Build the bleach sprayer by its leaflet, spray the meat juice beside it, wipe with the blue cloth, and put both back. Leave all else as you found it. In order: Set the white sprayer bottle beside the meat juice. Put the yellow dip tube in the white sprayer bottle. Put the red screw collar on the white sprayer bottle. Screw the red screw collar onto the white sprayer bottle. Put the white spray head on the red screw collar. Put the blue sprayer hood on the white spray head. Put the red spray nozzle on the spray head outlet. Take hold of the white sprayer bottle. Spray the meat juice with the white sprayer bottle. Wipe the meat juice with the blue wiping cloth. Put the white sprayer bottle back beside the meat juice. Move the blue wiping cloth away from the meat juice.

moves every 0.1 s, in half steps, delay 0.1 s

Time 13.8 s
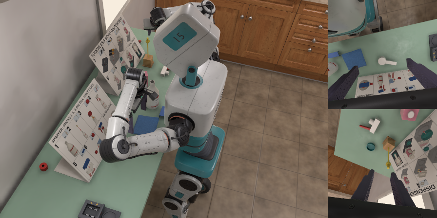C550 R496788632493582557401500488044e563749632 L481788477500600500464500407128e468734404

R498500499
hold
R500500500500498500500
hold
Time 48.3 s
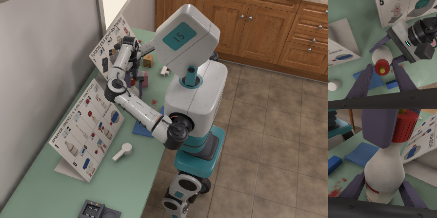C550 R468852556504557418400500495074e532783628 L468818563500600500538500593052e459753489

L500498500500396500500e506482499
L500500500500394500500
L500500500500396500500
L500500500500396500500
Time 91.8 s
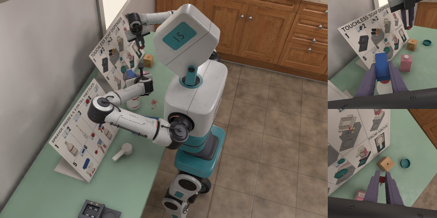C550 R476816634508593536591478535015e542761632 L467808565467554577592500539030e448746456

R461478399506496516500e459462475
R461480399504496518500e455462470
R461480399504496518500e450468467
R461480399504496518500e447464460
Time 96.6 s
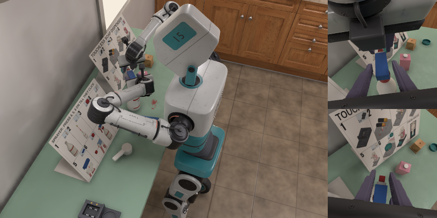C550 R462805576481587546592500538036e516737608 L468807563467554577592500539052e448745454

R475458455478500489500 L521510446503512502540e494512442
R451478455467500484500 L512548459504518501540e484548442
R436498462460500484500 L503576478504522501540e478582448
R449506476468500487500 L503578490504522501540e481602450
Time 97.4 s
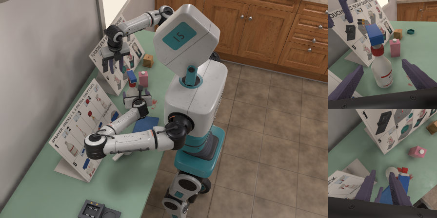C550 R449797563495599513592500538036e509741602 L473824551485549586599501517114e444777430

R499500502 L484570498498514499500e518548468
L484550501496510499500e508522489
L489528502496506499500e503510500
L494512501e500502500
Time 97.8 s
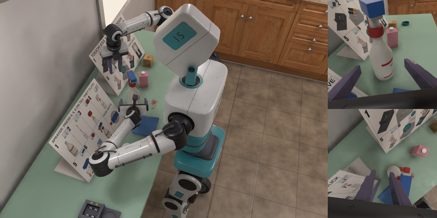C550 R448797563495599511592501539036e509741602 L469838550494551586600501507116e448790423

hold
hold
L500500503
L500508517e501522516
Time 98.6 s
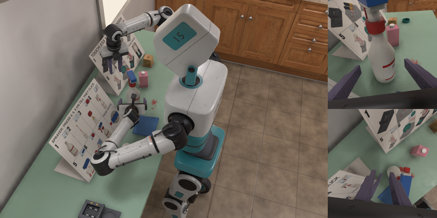C550 R448797563495599512592501539036e509741602 L468844557495552585600500505116e449797429

L495530548e509540543
L497524542500500500500
L498518533500500500460
L500510517500500500460
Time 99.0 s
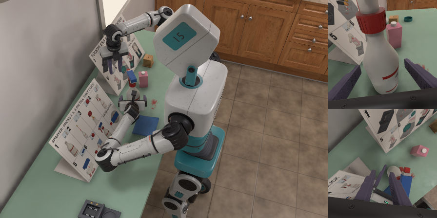C550 R448798563495599512592500539036e509741602 L468850568495552585600500505116e450806438

L499504504500500500460
hold
hold
L500500500500500500460
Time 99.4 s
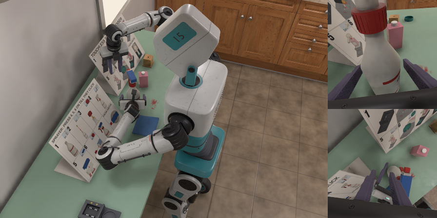C550 R448797563495599512592501539036e509741602 L468851570495552585600500505100e451807441

L500500500500500500460
L500500500500500500490
L500498500500500500490
L500484500500500500490
L500468500
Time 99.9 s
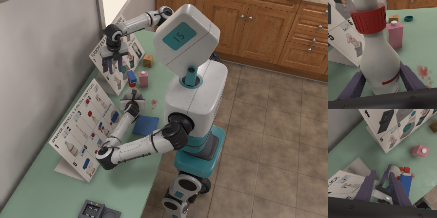C550 R448798563495599512592501539036e509741602 L468851570495552585600500505073e451807441

L500460500
L500464500
L500476500
hold
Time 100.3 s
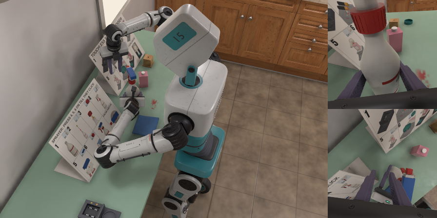C550 R448798563495599512592501539036e509741602 L468845570496552585600500505073e449804441

hold
hold
L505500476490504500500
L508502451479510502500e478432487
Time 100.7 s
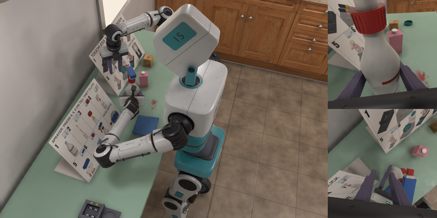C550 R448798563495599512592501539036e509741602 L468844569496553585600500505073e449803441

L512502428469516502500e472400480
L514504407460522504500e478386479
L512504396456524503500e487382481
R501500498498498499540e498500499 L513504392453526501500e496396482
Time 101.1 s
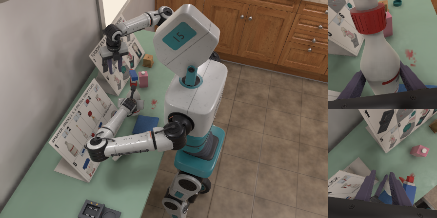C550 R448798563495599512592501539036e509741602 L470845552504572569600503491073e444785436

R507506490488492499540e499500502 L513502389454528499500e503420482
R515514479478482499540e514522532 L513498389455532498500
R523520467466472500540 L511496388455534495500
R529524462454464499540 L511492388454534492500
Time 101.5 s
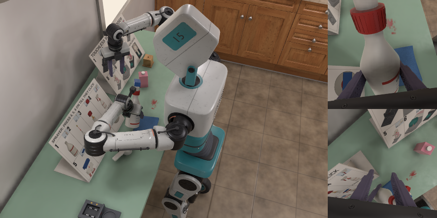C550 R450800559495600500588505547057e510743605 L473846528517591539595496469073e444767432

R533526457450462499522 L510490392458534490500
R534526455450460499500 L507488400463532491500
R535526454450460499500 L505490420469526492500
R536524457450460499500 L503492443477518494500
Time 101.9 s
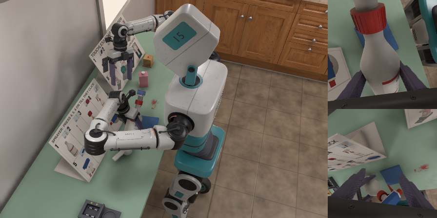C550 R457805550501593462571526566090e516757617 L475844506528596505585478451073e445762430

R537524458450460499500 L502496470488510496500
R538524461451460500500
R538524461451460500500
R539524462450460499500
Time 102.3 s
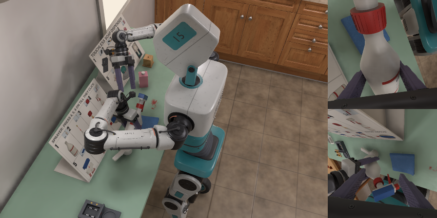C550 R465811541517573433550552570090e519773621 L475844500530595496581473448073e445761431

R539524462451462500500
R536522467456464500500
R530518475463470501500
R522512483473480500500
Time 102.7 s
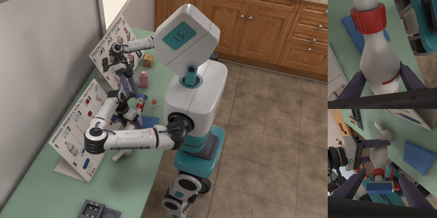C550 R473816533539546420531575558090e517788617 L475844500530595496581472448073e445761431

R510506493487490501500
R504502498
hold
hold
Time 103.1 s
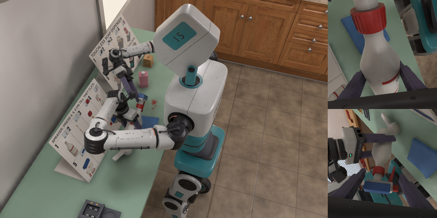C550 R475817532544539419527580553090e515794615 L475844500530595496581472448073e445761431

R509508484
R518518468498502499500
R523522460
R523520460
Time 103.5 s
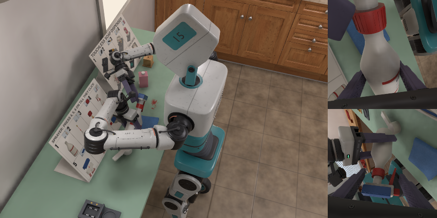C550 R478819527543538419528580553090e516795615 L475844500530595496581472448073e445761431

R519518462
R516516467500500500461
R511508481
R505502493
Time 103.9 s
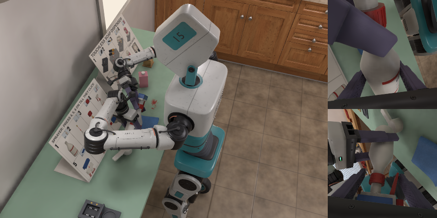C550 R482823519544538419528580553090e516798614 L475844500530595496581472448073e445761431

R500502500
hold
hold
hold
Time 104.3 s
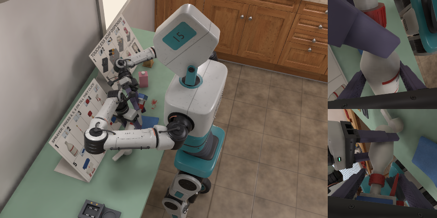C550 R482823519543538418528580553089e517799614 L475844500530595496581472448073e445761431

hold
hold
hold
R500500503503500500526
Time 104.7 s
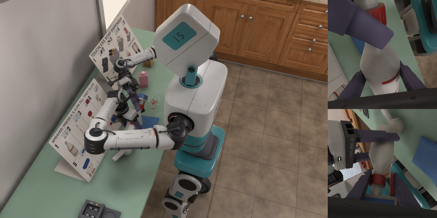C550 R482823519543538418528581552056e517799614 L475844501530595496581472448073e445761431

hold
R499500504
hold
R498496499
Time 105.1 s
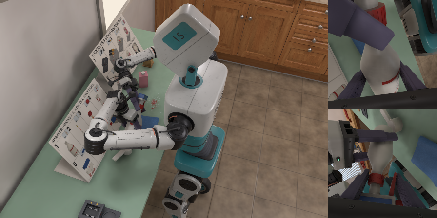C550 R482823520543539419528580553080e517799614 L475844500530595497581472448073e445761430

R500498497500500500500
R500498500500500500468
R501500498
hold
hold
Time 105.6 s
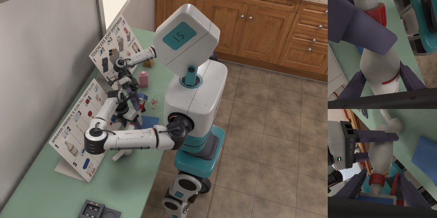C550 R482823519543539419528580554073e516798614 L475844500530595496581473448073e445761431

hold
R502502501500500500500
hold
hold
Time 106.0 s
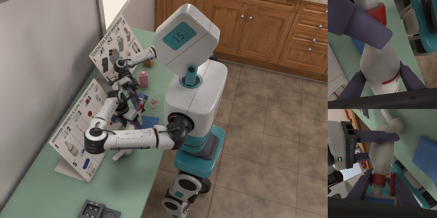C550 R482823519543538418528580552056e517799614 L475844500530595496581473448073e445761431

R500500500500500500505
hold
R502500501501500498534
R500500503
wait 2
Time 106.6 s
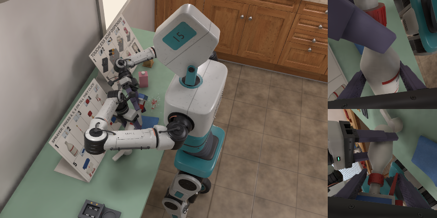C550 R482823519543538418529580553090e517799614 L475844500530595496581473448073e445761430

R500498500
hold
hold
hold
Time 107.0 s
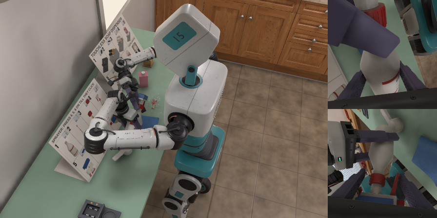C550 R482823519543538418529580553090e517798614 L475844500530595496581472448073e445761431

R491492520
R479482539
R469472557
R466468565 L500496500503500500500
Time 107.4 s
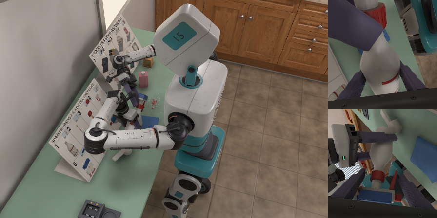C550 R479820525543538418529580553090e517797614 L475844500530595496581472448073e445761431

R469472557 L499488502513500495500
R479480539 L498478506527500490500
R490488517 L497468508542502483500
R497496505 L496462509552502478500
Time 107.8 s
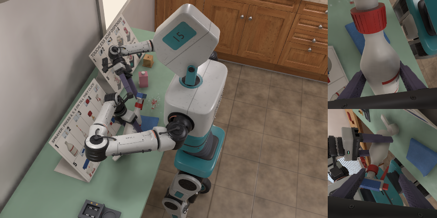C550 R473815536543538418529580553090e515793615 L475841501535593509579476444073e446763424

L496458509558502477500e548538402
L496456509558502477500
L494456508557500479500
L493460507553500481500
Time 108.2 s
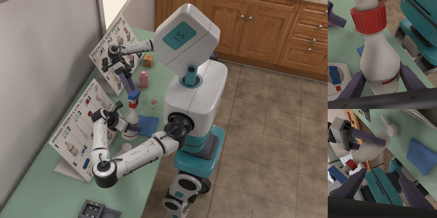C550 R473815536543538418529580553090e515792615 L474832503550573546575489435073e456772402

L495468504542502483500
L496478502528502488500
L499488502513500495500
hold
